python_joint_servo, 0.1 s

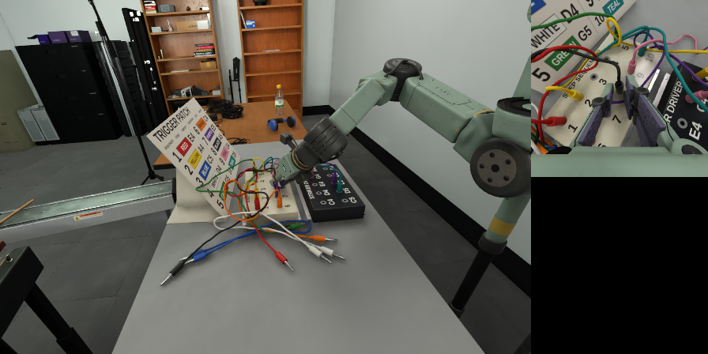R joints 68 107 -90 133 -120 93 112, 702 -123 81, 51 -48 -71, -70 -72 -2, 19. Torso joints 600. Base. Camera 579 494 447, 22 -84 -49, -97 -22 -6
arm.servo_j([1.190, 1.862, -1.579, 2.319, -2.100, 1.622, 1.948])
arm.gripper.move(0.019)
torso.move(0.600)
base.move(0.000, 0.000, 0.000)

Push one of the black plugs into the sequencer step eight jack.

arm.servo_j([1.153, 1.896, -1.652, 2.384, -2.246, 1.676, 2.033])
